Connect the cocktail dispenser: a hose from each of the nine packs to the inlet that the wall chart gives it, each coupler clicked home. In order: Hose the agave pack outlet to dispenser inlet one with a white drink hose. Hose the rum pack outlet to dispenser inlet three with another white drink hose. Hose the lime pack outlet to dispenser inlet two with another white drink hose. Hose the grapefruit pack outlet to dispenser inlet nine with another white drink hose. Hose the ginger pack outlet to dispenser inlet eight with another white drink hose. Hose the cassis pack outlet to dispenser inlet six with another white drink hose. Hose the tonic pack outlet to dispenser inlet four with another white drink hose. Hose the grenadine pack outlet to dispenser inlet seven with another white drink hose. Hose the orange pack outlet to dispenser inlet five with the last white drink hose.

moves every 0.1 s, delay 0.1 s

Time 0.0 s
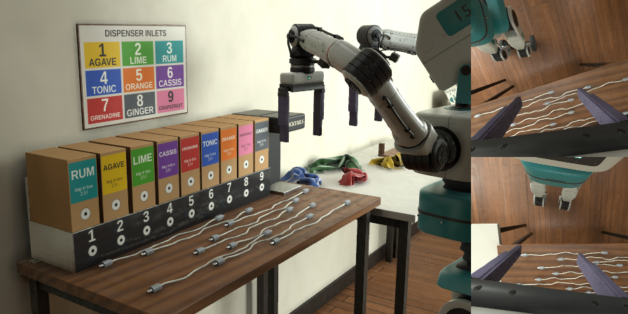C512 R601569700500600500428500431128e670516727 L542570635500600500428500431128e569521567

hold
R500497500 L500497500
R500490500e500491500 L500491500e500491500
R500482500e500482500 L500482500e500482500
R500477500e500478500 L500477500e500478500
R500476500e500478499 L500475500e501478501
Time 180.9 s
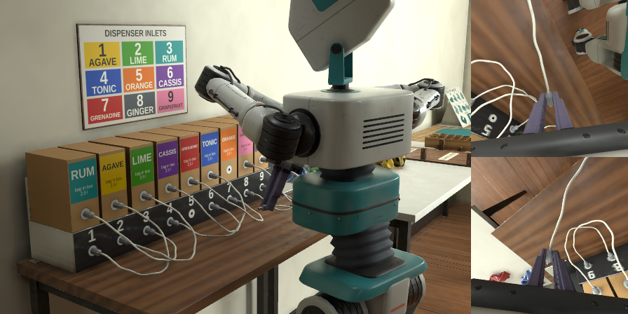C512 R576610740492591541402500481015e656549720 L520623658461591485544504410017e483531639

R476491493500488500500 L483473504504518502500
R474491493500488500500 L481477505505518502500
R472492492500488501500 L478481505505518502500
R470493491500488501500e480487507 L477484505505518501500
R467494490500488500500 L476487506505518500500
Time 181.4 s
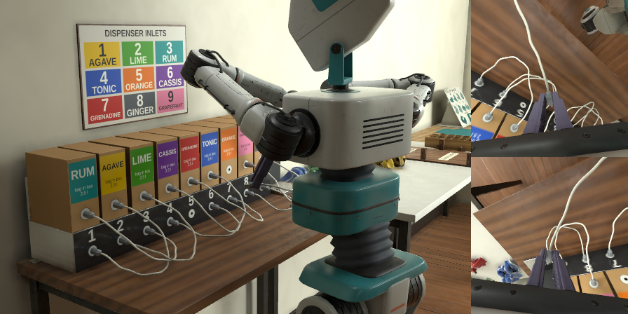C512 R562605737482591538409500458015e648545724 L510608660457590507511513401017e474522626

R465495490500488500500 L474490506505517500500
R463497489500488500500 L472493506505517500500
R461497489500488500500 L471495507506518500500
R458498488500488500500 L469497507506518499500e473514448
R456499487500489501500 L468499507505518499500e475518445
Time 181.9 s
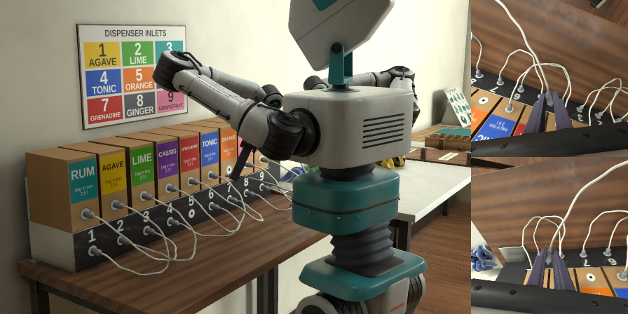C512 R543603731474591533421500438015e632539729 L495603664464588530477523405017e458523604

R454501486500489501500 L467501509505518498500e479523443
R453504485500488501500 L466505510504517498500
R453508485500489501500e459498499 L469515513504515499500
R457512488500492501500 L474526517504512499500
R469514494500495501500 L485539520502508499500
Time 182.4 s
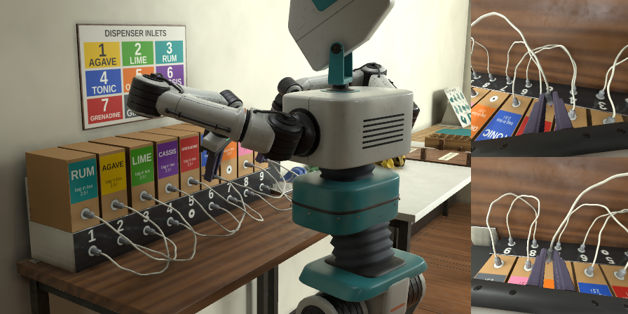C512 R517605723468591527436500423015e610536730 L478606669480586547450532420017e448536577

R481513500 L495547521501504500500
R488512505 L501550521
R490512507 L503549521
R489510508 L499543521e500520526
R488508510 L496533520e501514521
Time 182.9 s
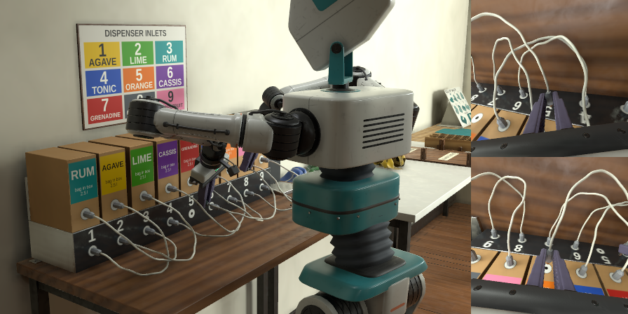C512 R506612723466591525440499420015e599540730 L474631681484585550444534425017e446550586

R489504510 L494519515
R490501507 L494508510
L496503505
R498499501
hold
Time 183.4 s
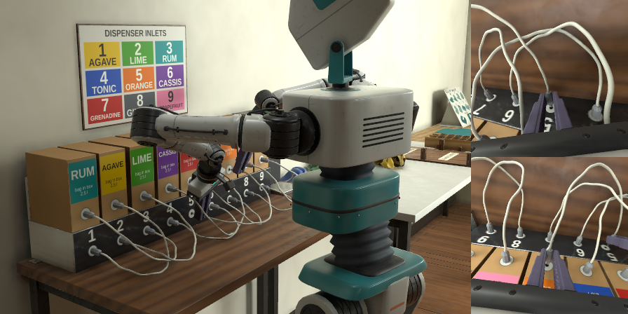C512 R500614727466591525440499420015e595541730 L470641687484585550444534425017e447554593

hold
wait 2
L500500501500501499500
L498500502
L496500503
L496500503
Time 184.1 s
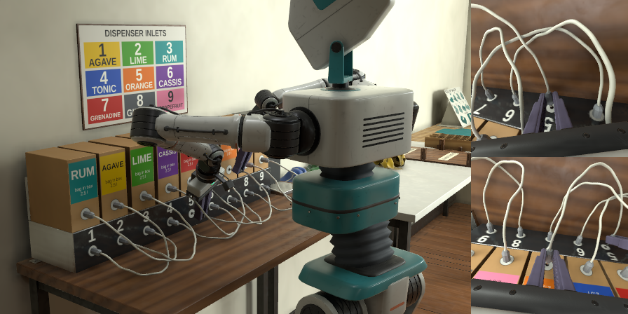C512 R500614727466591525440499420015e595541730 L470640688485585550443535425017e447554593

L496500504
R500500500500499499500 L496500504
L496500503
R500500500500500500500 L495499503
L494498505
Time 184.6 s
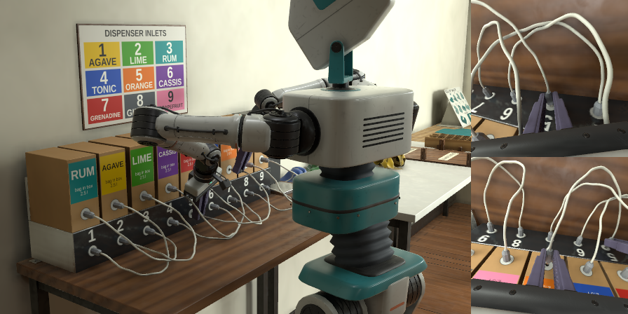C512 R500614728466591525440500420015e595541729 L468641689486586550444534425017e447554594

L493498505
L492498506
L491498507
L491498507
L489498508
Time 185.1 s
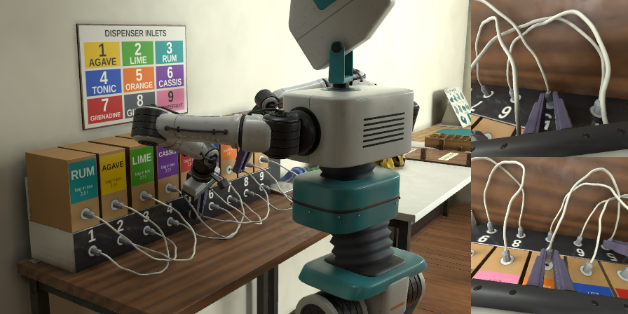C512 R501614727466591525440500420015e595541729 L467641690486586550444535425017e447554594

L488498509
L487498510
L487498510
L486497510
L484497511
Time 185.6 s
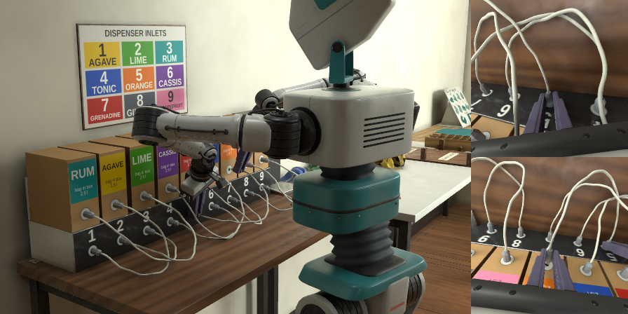C512 R501614727466591525440500420015e595541729 L466641691486586549444535425017e447554595

L499502501500500500500
hold
hold
hold
hold
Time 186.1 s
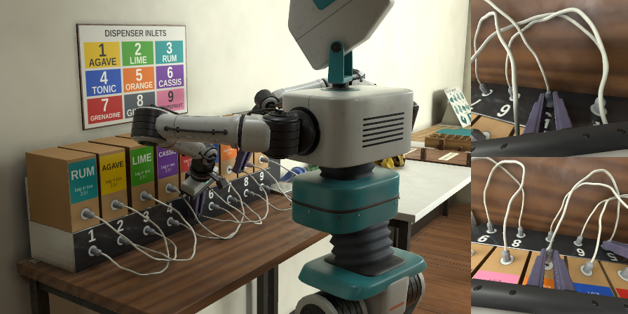C512 R500614728466591525440500420015e595541730 L466641691486586549445535424017e447554595

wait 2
R499501501
R497502502
R496502503
R495501504
R495500504
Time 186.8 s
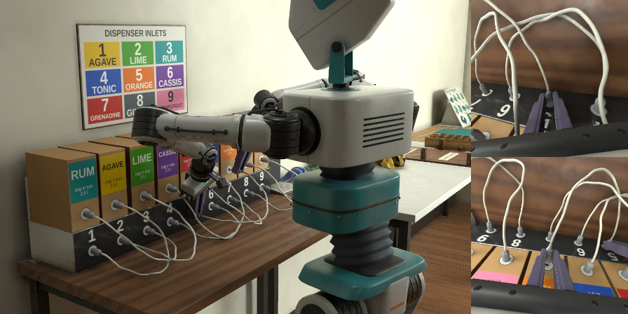C512 R500614728466591525440500420015e594542729 L466641691486586549445535424017e447554595

R495500503
R495500503
R494500504
R493500505
R492500505
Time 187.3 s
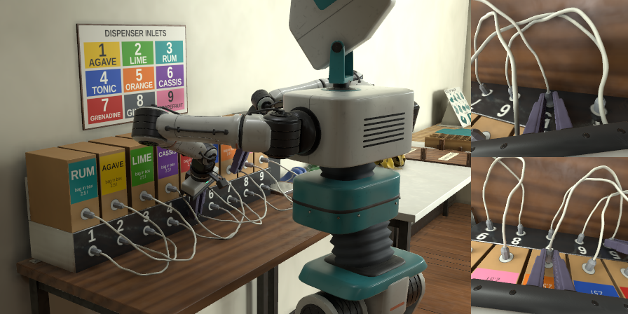C512 R498614729467591525440500420015e593542729 L466641691486586549445534424017e447554595

R492500505
R491500506
R490500507
R489500508
R489500507
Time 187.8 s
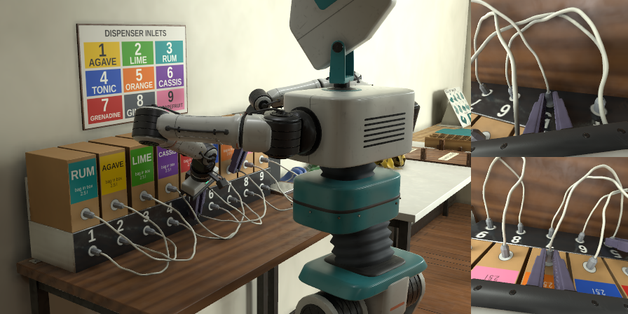C512 R497614731468591524440500420015e591542728 L466641691486586549445534424017e447554595

R488500508
R486500509
R498502501500500500500 L498502501500500500500
R498501501501500502500
hold
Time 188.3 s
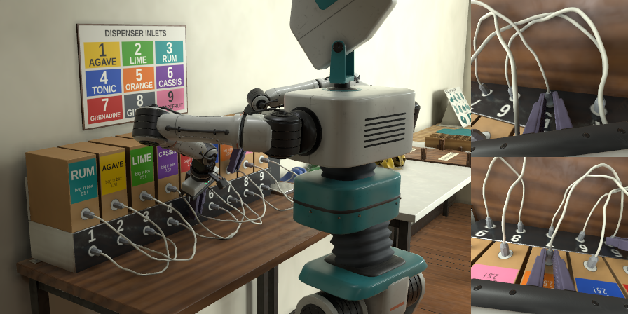C512 R496614731469592524440500420015e590543728 L466641691485586549445534424017e447554595

hold
hold
hold
R499500500501500502500 L500502499
R500500499 L502502498
R501499498
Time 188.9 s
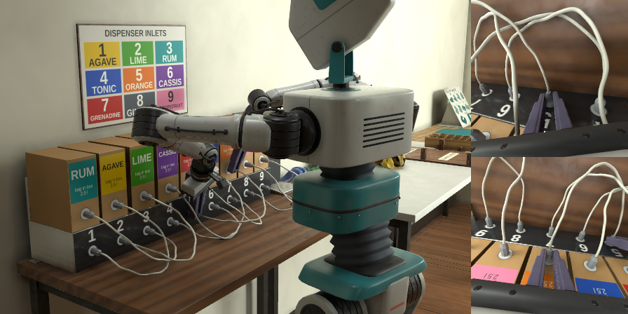C512 R496614731467591525440500420015e591542729 L466641691485586550445534424017e447554595

hold
hold
R500500500 L500500500500500500500
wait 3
R501500499500500500514 L501500499500500500513
hold
hold
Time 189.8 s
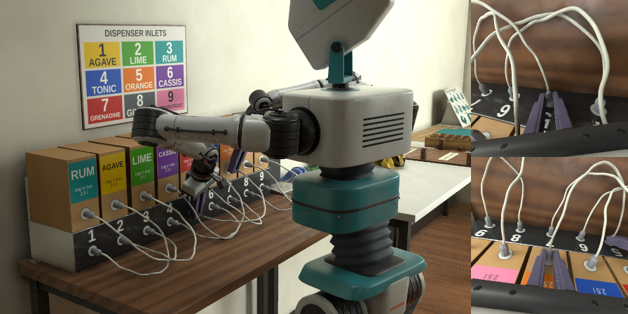C512 R496615731466591525440500420015e592543729 L466641691485586549444534424017e447554595

hold
hold
L499500501
R500499500 L500497499
R502495499 L504490492500501499500
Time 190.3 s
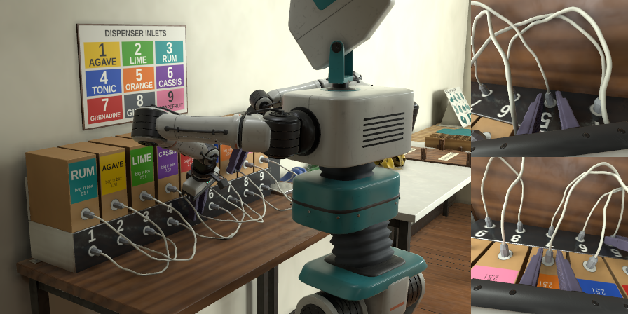C512 R496614731466591525440500420029e592543729 L466641691485586549445534424030e447554595

R505491496 L507479485
R508488494 L507468479499500500500
R510485492500501500500 L508461474498500501500
R513484491500502500500 L509459472497500501500
R516484488500502500500 L509460470497500502500
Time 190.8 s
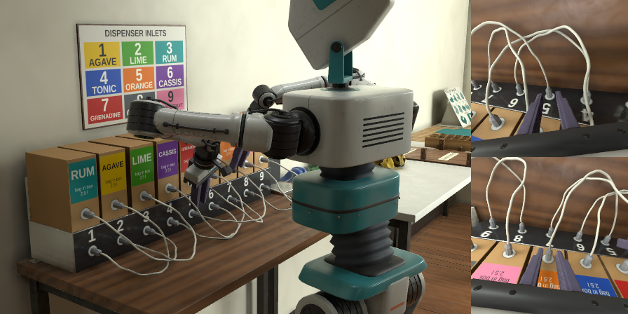C512 R499609728466591526439500421029e595540729 L469628682485586549444533424030e446548585

R519484486500502500500 L508461469496500503500e504477478
R522484483500503500500 L508462467495500503500e506476479
R527483480500505499500 L509463466493500504500
R531483477500506499531 L509466465492500505531
R535483474499506499500 L508470464491500506500
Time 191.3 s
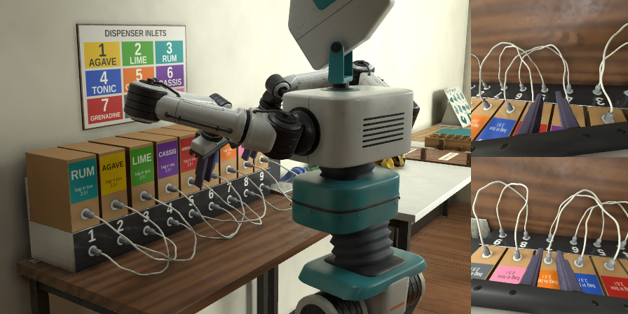C512 R511600719467590528435500424029e602534729 L474606665480588542442524422030e448536573

R537484472499506500500e517484496 L508474464490501507500
R536486473500507499500 L507479467490501507500
R531489477500506499500 L506484473491500506500
R522493483499504499500 L504491482493500505500
R513497490499502499500 L502495491496500503500
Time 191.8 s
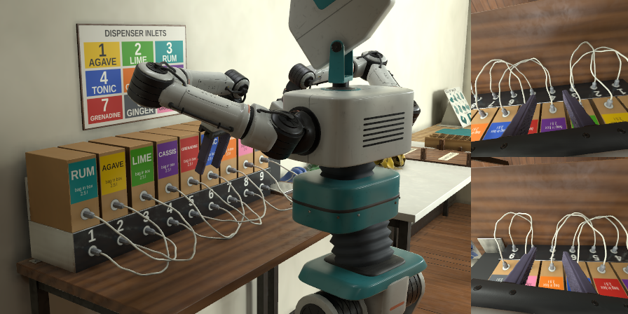C512 R529592705471590532426500432060e610526727 L478593646470591528440505420061e451527569

R506499496 L500498496
hold
hold
hold
hold
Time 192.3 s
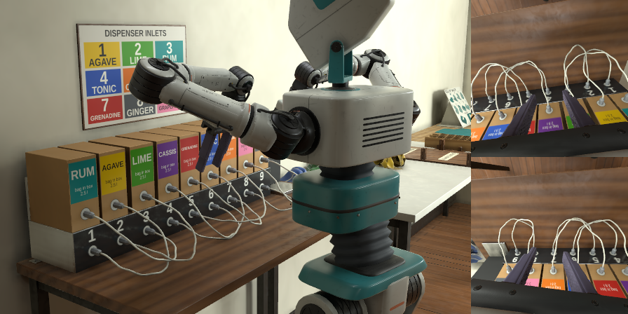C512 R533591703472591532425500434060e612525727 L478591644467591525439501420061e452525569

hold
hold
hold
hold
hold
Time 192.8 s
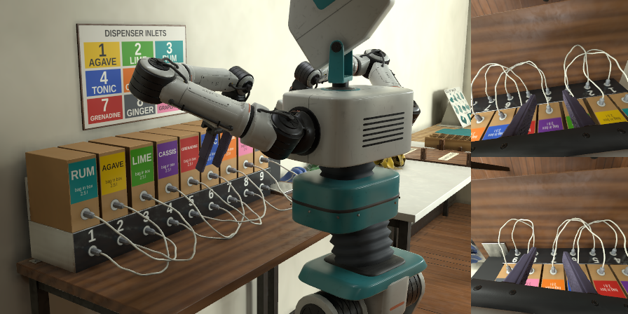C512 R533591703472591531425500434060e612525727 L479591644467591525439500420061e452525569

hold
hold
hold
hold
hold
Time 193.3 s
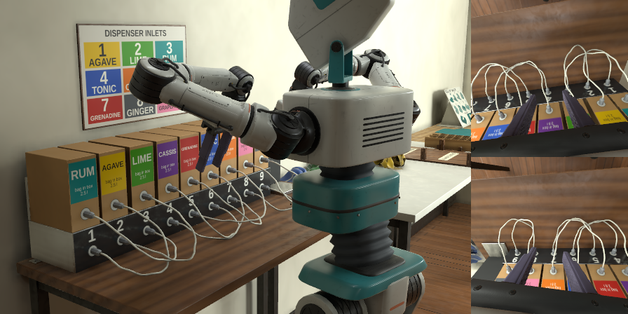C512 R533591703472591531425500434060e612525727 L479591644467591525439500420061e452525569

done
